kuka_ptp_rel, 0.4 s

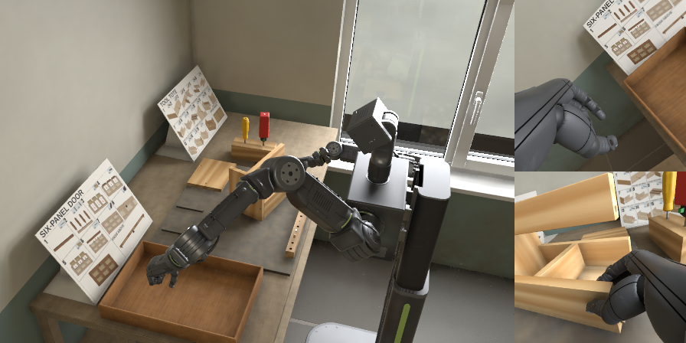R joints 134 134 -141 119 105 -39 11, 378 -366 890, 28 77 -57, 95 -30 6, 9, tips 13 28 104, 17 50 105, 3 50 105, -10 50 102, -24 46 92. L joints 137 3 123 82 -106 -60 -78, 540 478 1111, 0 0 -100, -100 1 0, 14, tips 13 -21 104, 13 -58 105, 5 -37 62, -8 -34 56, -18 -32 50. Torso joints 682. Base. Camera 70 1301 2134, 21 -78 -58, -96 -28 2

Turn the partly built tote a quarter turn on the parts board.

R: PTP_REL {A1 0.12, A2 -0.06, A3 -0.17, A4 -0.12, A5 -0.02, A6 0.06, A7 -0.04}
R: GRIP(12.4)
R: SET_thumb({thumb_x -5.3, thumb_y -43.5, thumb_z 27.7})
R: SET_index({index_x 0.2, index_y 27.0, index_z 14.1})
R: SET_middle({middle_x -0.6, middle_y 19.5, middle_z 10.1})
R: SET_ring({ring_x -0.8, ring_y 7.8, ring_z 2.6})
R: SET_little({little_x -0.3, little_y 2.0, little_z 0.4})
L: PTP_REL {A1 -0.04, A2 0.02, A3 0.00, A4 -0.08, A5 -0.01, A6 -0.01, A7 0.05}
L: GRIP(14.1)
